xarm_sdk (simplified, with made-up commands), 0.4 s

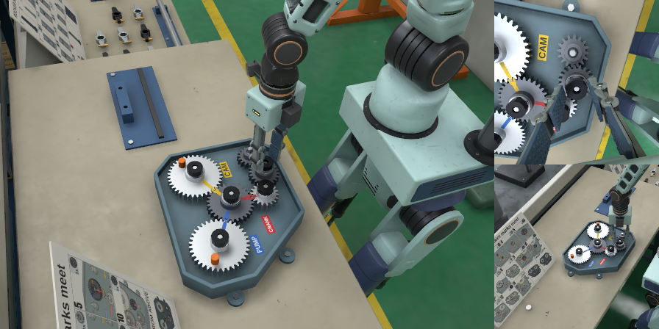R 298 -32 101, 0 -1 -100, -91 -42 0, 38. Base. Camera 605 551 828, -27 -60 -75, -94 34 7
arm.set_servo_cartesian([298.5, -31.7, 101.4, 179.7, -0.3, -65.4])
arm.set_gripper_position(234)
base.move(0.0, 0.0, 0.0)

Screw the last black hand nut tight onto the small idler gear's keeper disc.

arm.set_servo_cartesian([298.5, -31.6, 101.4, 179.9, -0.3, -65.3])
arm.set_gripper_position(112)
